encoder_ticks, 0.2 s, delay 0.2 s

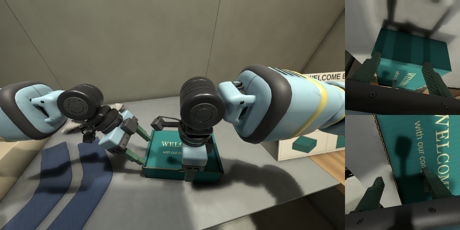R joints 135 18 -88 112 101 -90 2, 407 -15 883, 0 1 -100, 100 5 0, 70. L joints 127 57 -86 124 106 -63 158, 440 127 883, 3 -55 -84, 100 5 1, 76. Torso joints 287. Base. Head 7 39. Camera 232 10 1199, 77 9 -63, 12 -99 0
3581,2250,1042,3325,3193,1022,2068,70,3493,2691,1065,3460,3254,1336,3843,76,287,0,0,2048,2125,2492

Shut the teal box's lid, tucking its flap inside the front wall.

3586,2249,1050,3317,3207,1014,2063,70,3493,2678,1056,3459,3238,1325,3857,76,286,0,0,2048,2127,2492
